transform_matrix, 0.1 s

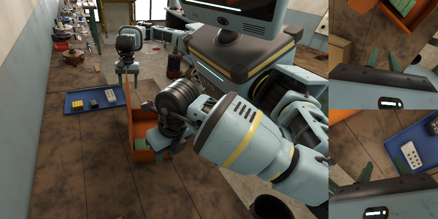R 440 -263 92, 4 14 -99, 93 -36 -1, 62. L 471 232 162, 2 -7 -100, -99 -17 -1, 30. Base. Camera 622 481 574, -37 -68 -64, -90 42 7
right matrix: 0.354 0.934 0.043 0.440 0.924 -0.356 0.136 -0.263 0.142 -0.009 -0.990 0.092; gripper: 0.062
left matrix: 0.166 -0.986 0.020 0.471 -0.983 -0.167 -0.070 0.232 0.072 -0.008 -0.997 0.162; gripper: 0.030
base: 0.000 0.000 0.000

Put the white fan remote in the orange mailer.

right matrix: 0.127 0.992 0.016 0.493 0.982 -0.129 0.136 -0.300 0.137 -0.001 -0.991 0.081
left matrix: 0.166 -0.986 0.021 0.471 -0.983 -0.167 -0.070 0.232 0.073 -0.009 -0.997 0.163
